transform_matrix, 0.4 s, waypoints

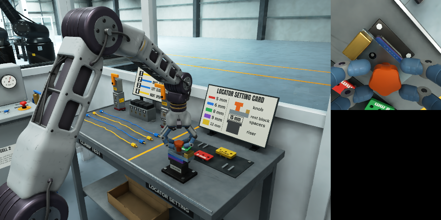R 831 61 122, 0 0 -100, -72 70 0, 33, tips 18 -25 131, 18 24 131, -18 24 130, -18 -24 130. Base. Camera 195 -536 588, 65 68 -34, 71 -70 -3
matrix: -0.696 -0.718 -0.004 0.831 -0.718 0.696 -0.001 0.061 0.004 0.002 -1.000 0.122; gripper: 0.033; thumb: 0.018 -0.025 0.131; index: 0.018 0.024 0.131; middle: -0.018 0.024 0.130; ring: -0.018 -0.024 0.130
base: 0.000 0.000 0.000

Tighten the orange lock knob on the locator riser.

matrix: -0.100 -0.995 -0.004 0.831 -0.995 0.100 -0.004 0.061 0.005 0.003 -1.000 0.122; gripper: 0.019; thumb: 0.018 -0.018 0.131; index: 0.018 0.017 0.131; middle: -0.018 0.017 0.131; ring: -0.018 -0.016 0.131
